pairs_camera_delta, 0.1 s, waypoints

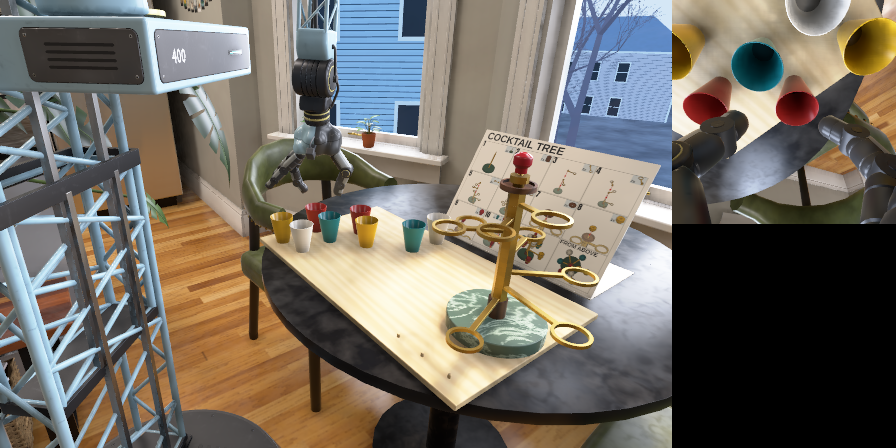R -40 -96 1106, 2 81 58, -98 -10 17, 67, tips 0 -46 176, 30 125 157, 0 44 178, -30 124 157. Base. Camera 513, -1 -91 -41

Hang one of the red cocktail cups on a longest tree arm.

position x=-11 y=+2 z=+16 rotation rx=+0.9 ry=-1.8 rz=-0.8 grip=-1 thumb thumb_x=+0 thumb_y=+0 thumb_z=+0 index index_x=+0 index_y=+1 index_z=+0 middle middle_x=+0 middle_y=+0 middle_z=+0 ring ring_x=+0 ring_y=+0 ring_z=+0 | base forward=+0 left=+0 turn_left=+0.0
